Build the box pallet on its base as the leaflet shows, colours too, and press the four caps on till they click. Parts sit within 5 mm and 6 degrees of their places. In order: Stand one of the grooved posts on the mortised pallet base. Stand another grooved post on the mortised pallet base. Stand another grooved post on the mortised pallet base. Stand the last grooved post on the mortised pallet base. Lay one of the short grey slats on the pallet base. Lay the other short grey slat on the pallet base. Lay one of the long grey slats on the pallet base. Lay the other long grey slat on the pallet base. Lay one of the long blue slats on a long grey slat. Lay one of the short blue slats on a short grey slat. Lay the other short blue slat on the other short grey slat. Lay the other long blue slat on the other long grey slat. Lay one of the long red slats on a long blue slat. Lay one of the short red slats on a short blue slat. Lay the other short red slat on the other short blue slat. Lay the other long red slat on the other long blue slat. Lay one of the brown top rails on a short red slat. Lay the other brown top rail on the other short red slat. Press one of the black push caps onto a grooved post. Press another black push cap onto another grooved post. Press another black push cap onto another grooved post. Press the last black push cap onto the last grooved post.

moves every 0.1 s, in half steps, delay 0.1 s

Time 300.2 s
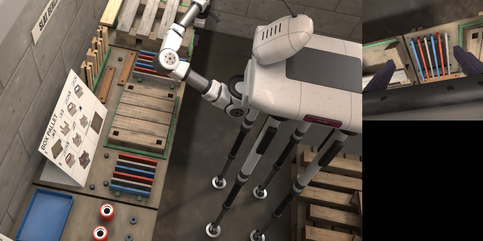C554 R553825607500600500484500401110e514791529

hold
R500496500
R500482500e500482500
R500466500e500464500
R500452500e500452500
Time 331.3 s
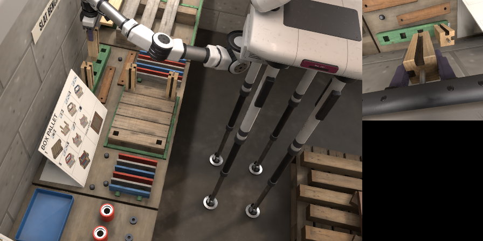C554 R434817585499600501491501400044e508779536

R583514397500456498500
R585522397502456498500
R585526397500456498500
R583528397500456498500
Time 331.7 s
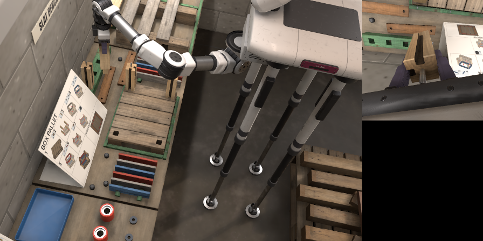C554 R450817564499600501521501402044e520778509

R583528397500456498500
R585526397502456498500
R585526399502456498500
R583526397500456498500
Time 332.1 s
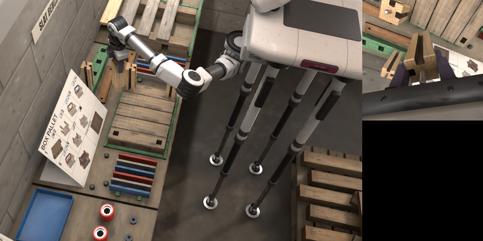C554 R467823543499600500550501414044e539779488

R583526397500456498500
R583526397500456500500
R585526397500454500500
R585526399500456498500
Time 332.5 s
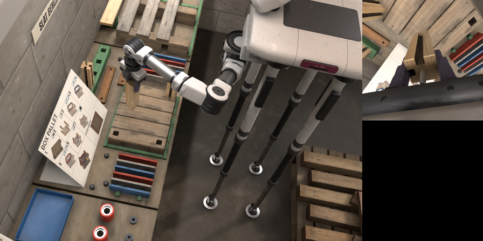C554 R484828521499600500575501434044e562781475

R583524399500456498500e617506476
R581524399500456500500
R581524403500458500500
R574522412500462498500
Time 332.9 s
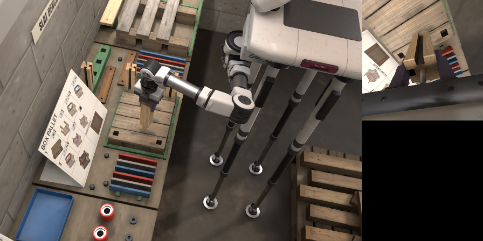C554 R501834500499600500592501461044e587783469

R556516433500472498500
R538510453500480500500
R518506477
R507502493
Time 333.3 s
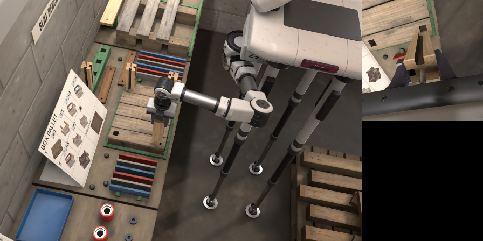C554 R513837485499600501598501483044e603786469

hold
R500498500
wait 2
R500502518
R503508534498500500500
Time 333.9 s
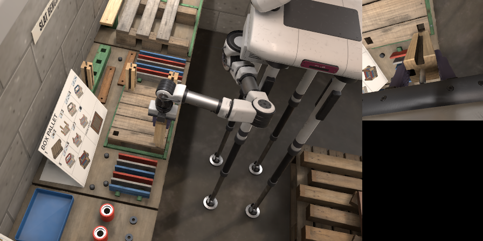C554 R514838484499600500599501484044e604786469

R503514532
R502520518
R501522508
R500524502
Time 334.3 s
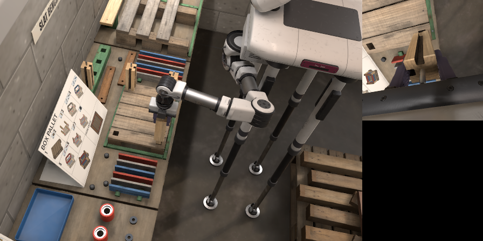C554 R515841489499600499599500484044e603786469

R500532500
R500544500
R500542500
R500532500
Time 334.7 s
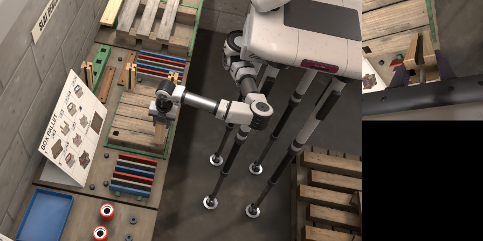C554 R515848489500600500599500484044e603790468

R500516500
hold
hold
R500502500500500500520
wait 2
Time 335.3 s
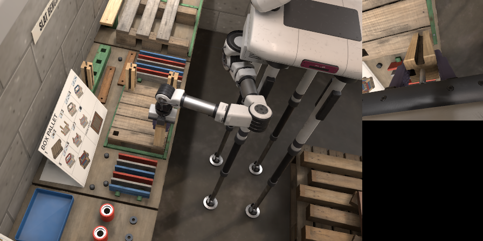C554 R515852489499600500599500484044e603792468

hold
R500500500
hold
R500484500
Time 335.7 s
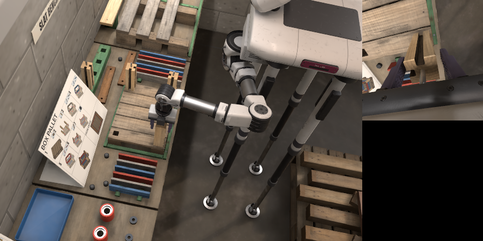C554 R515852489499600500599500484064e603792468

R500460500
R498436500
R496420504
R483422517
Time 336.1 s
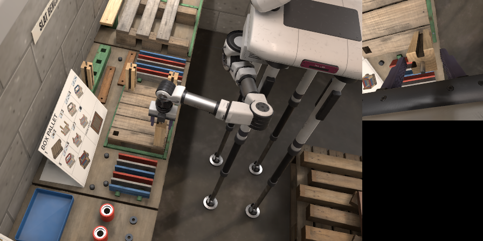C554 R515845489499600500599501484064e603788468

R459436537
R435448557
R418452569
R411458577
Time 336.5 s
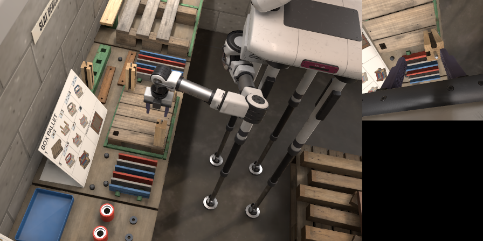C554 R507830496500600500599500484064e593780470

R407466582
R404476584
R402488584
R402500584
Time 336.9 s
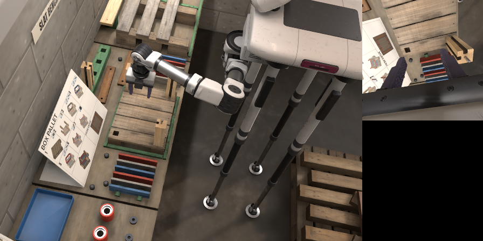C554 R488823514500600500599500484064e569774475

R402512584e391496553
R402520584
R402524584
R405528582
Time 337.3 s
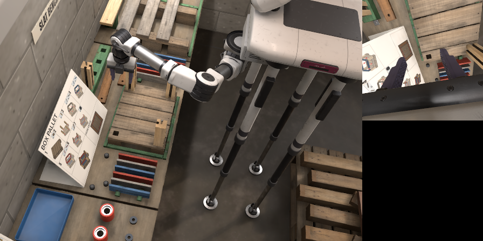C554 R468824532501600500599499484064e545773486

R405530582
R405530582
R403528582
R407528578
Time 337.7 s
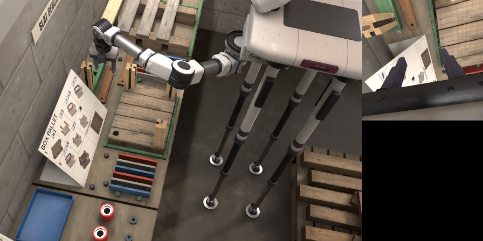C554 R448830550501600500599499484064e525778503

R411528575
R426524562
R446518546
R468510525
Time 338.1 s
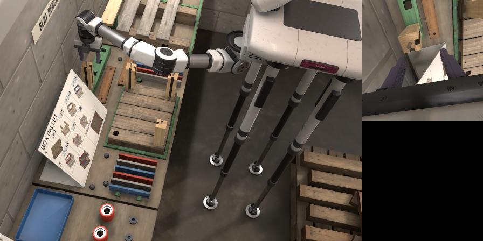C554 R430835566501600500599499484064e510784525

hold
R496502498
hold
hold
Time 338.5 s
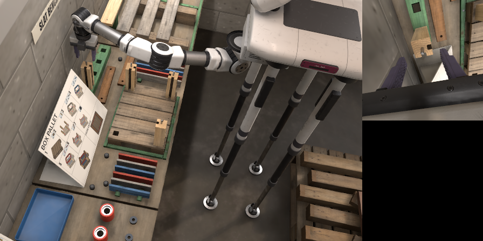C554 R426836569500600500599500484064e508786531

hold
R498522500
R498544500
R500560498
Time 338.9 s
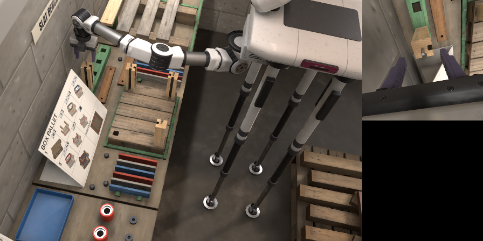C554 R426839569500600500599500484064e508786531

R500560498502500500500
R500558500
R500556500
R500546500
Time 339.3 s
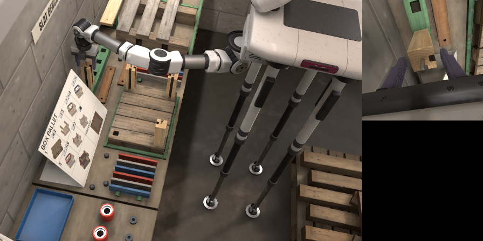C554 R426852569500600501599500484064e507792528

R500536500
R500518500
hold
R500500500
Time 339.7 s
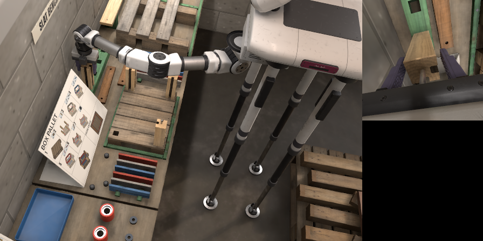C554 R426858569500600501599500484064e507796528

hold
R500500500500500500460
R500500500500500500460
R500500500500500500460
R500500500500500500460
R500500500500500500460
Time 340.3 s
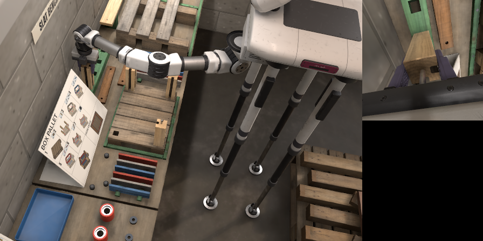C554 R426858569500600501599500484044e507796528

R500500500500500500490
R500496500500500500490
R500474500500500500490
R500448500
R502428500500498500500
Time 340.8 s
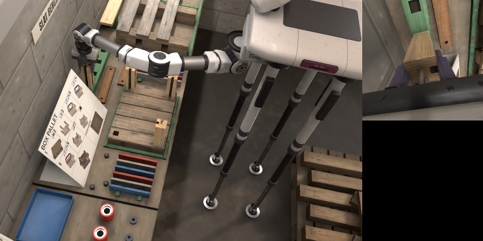C554 R426855569500600501599500484044e507795528

R508424497500494500500
R526444482500484500500
R547468462500470500500
R573484444500456500500
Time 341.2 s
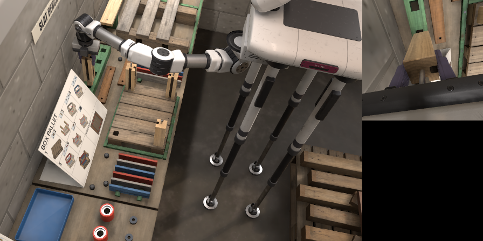C554 R430842566500600501600500492044e509788526

R590488434500444500500
R599488424500438498500
R599488420502436498500e584462407
R592490414502436498500e589462417
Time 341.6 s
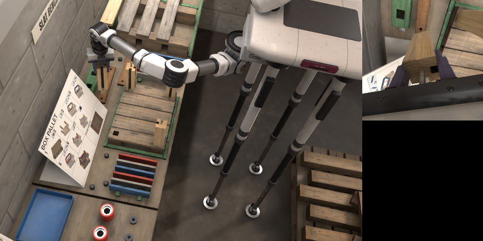C554 R448839552499600500595500532044e522781505

R582492407500434498500e591474426
R571494398500434498500e587502427
R560496389500434500500e584508435
R546498382500434500500
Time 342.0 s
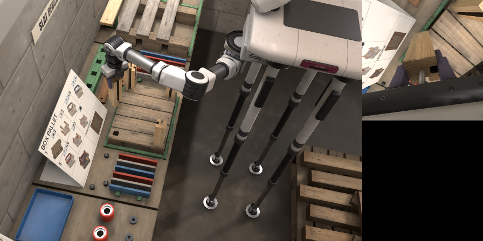C554 R464838532500600501570500571044e541776488

R534498381500436500500
R526498386500442498500
R519498395500450498500
R513500419500462500500
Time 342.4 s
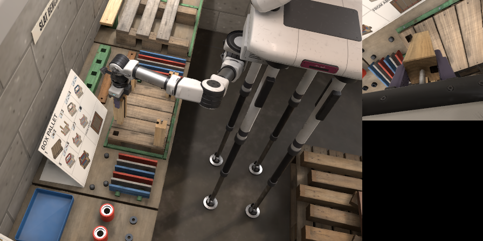C554 R470837507500600501533499595044e555776479

R509500445498472500500
R504500472498486500500
hold
hold
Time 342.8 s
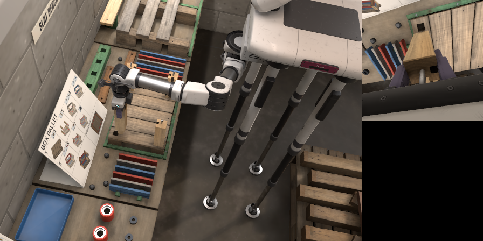C554 R472838497500600500516500599044e560776477

hold
R500498500
R496500500
R482506502
R467512507
R469518507
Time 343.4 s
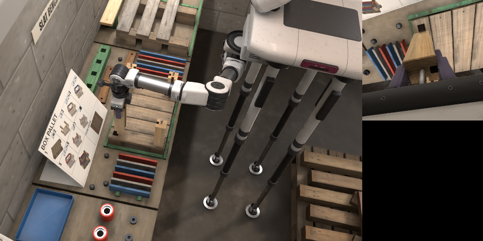C554 R470838497500600500516500599044e559776478

R482522504
R494522499
R498524500
R500534500
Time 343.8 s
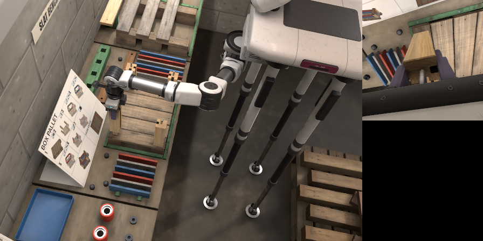C554 R466842498500600500516500599044e554779479

R500542500
R500540500
R500532500
R502516500
